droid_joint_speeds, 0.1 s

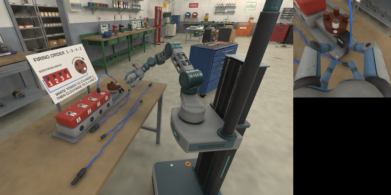R joints 101 -30 50 81 -57 24 78, 423 -523 102, 76 13 -63, -20 -88 -43, 62, tips 0 -41 157, 41 0 157, 0 41 157, -41 0 157. Torso joints 572. Base. Camera 393 672 617, -9 -87 -49, -99 10 0

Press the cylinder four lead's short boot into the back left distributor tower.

[-0.07, 0.05, 0.12, -0.08, 0.02, 0.00, -0.06, 0.61, 0.000, 0.000, 0.000, 0.000, 0.000, 0.000, 0.000, 0.000, 0.000, 0.000, 0.000, 0.000, 0.000, 0.000, 0.000, 0.00]
